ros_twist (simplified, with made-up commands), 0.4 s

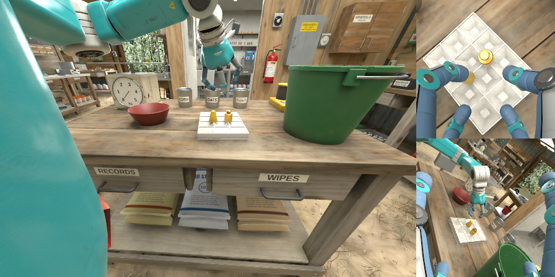R 438 -97 407, -15 99 -7, 99 14 -9, 126, tips 0 -73 123, 72 0 123, 0 72 123, -72 0 123. L 478 377 171, 53 18 -83, 67 -69 28, 50, tips 0 32 123, 32 0 123, 0 -32 123, -32 0 123. Camera 138 68 228, 59 65 -48, 74 -67 0

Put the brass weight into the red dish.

right_twist: {linear: {x: 0.000, y: 0.000, z: 0.000}, angular: {x: 0.00, y: 0.00, z: 0.00}}
right_gripper: {position: 0.126}
right_thumb: {thumb_x: 0.000, thumb_y: 0.000, thumb_z: 0.000}
right_index: {index_x: 0.000, index_y: 0.000, index_z: 0.000}
right_middle: {middle_x: 0.000, middle_y: 0.000, middle_z: 0.000}
right_ring: {ring_x: 0.000, ring_y: 0.000, ring_z: 0.000}
left_twist: {linear: {x: 0.048, y: -0.006, z: -0.043}, angular: {x: -0.23, y: -0.05, z: 0.64}}
left_gripper: {position: 0.051}
left_thumb: {thumb_x: 0.000, thumb_y: 0.000, thumb_z: 0.000}
left_index: {index_x: 0.000, index_y: 0.000, index_z: 0.000}
left_middle: {middle_x: 0.000, middle_y: 0.000, middle_z: 0.000}
left_ring: {ring_x: 0.000, ring_y: 0.000, ring_z: 0.000}
